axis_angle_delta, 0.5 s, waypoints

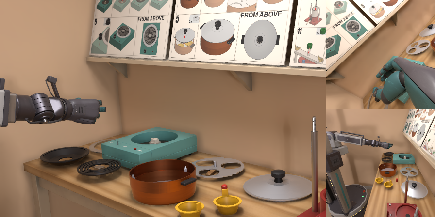R 416 -594 202, 90 -38 -22, -41 -90 -13, 25, tips 15 27 122, 24 68 123, 6 67 123, -9 31 78, -18 32 71. Base. Camera -1129 -259 520, 91 -34 -22, -36 -93 -8

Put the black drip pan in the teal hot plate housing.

position: 5.8 2.0 -10.2; rotation: 0.69 0.71 0.14 33.2; thumb: 0.0 0.0 0.0; index: 0.0 0.0 0.0; middle: 0.0 -0.1 0.0; ring: 0.0 0.0 -0.1; little: 0.1 0.0 0.0
base: 0.0 0.0 0.0
